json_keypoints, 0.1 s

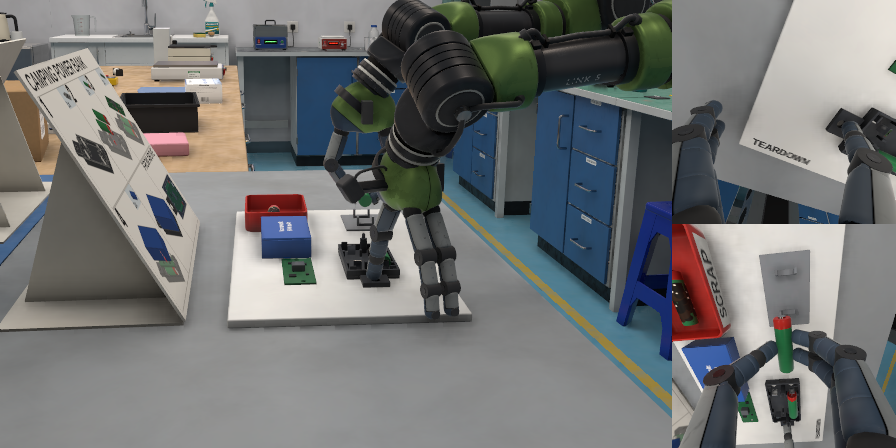R 450 -34 891, 0 0 -100, -99 -15 0, 13, tips 0 -14 145, 12 16 146, -12 16 146. L 396 259 851, -1 4 -100, 47 -88 -3, 126, tips 0 75 145, 12 -74 147, -12 -74 147. Base. Camera 432 1154 1149, 5 -97 -25, -100 -5 1
{"right": {"points": [450.2, -33.9, 1010.8, 466.5, -32.0, 890.8, 434.0, -36.9, 890.8], "thumb": [0.0, -14.4, 145.2], "index": [11.5, 15.6, 146.1], "middle": [-11.5, 15.5, 146.5]}, "left": {"points": [397.2, 254.4, 970.7, 430.7, 194.2, 848.3, 362.1, 323.1, 853.2], "thumb": [0.0, 75.2, 145.4], "index": [11.5, -74.1, 146.5], "middle": [-11.5, -74.1, 146.5]}, "base": [0.0, 0.0, 0.000]}

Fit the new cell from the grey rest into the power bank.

{"right": {"points": [453.3, 40.2, 1011.6, 463.0, 41.3, 891.6, 443.2, 38.4, 891.7], "thumb": [0.0, -1.3, 139.8], "index": [11.5, 5.8, 142.5], "middle": [-11.5, 5.6, 143.2]}, "left": {"points": [398.6, 249.5, 960.1, 425.7, 199.1, 834.4, 361.4, 319.5, 846.9], "thumb": [0.0, 69.4, 147.6]}, "base": [-0.1, 0.1, 0.001]}
